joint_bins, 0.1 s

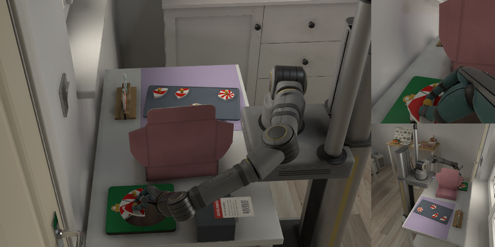R joints -81 92 -70 65 23 64 155, 532 250 77, 71 -9 -70, -12 -99 0, 3, tips 13 27 105, 14 48 106, 6 37 57. Torso joints 576. Base. Camera 439 1242 1200, -4 -77 -64, -100 6 -1

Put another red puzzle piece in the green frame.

130 132 128 122 128 132 134 2 128 128 128 128 128 128 128 128 128 128 128 128 128
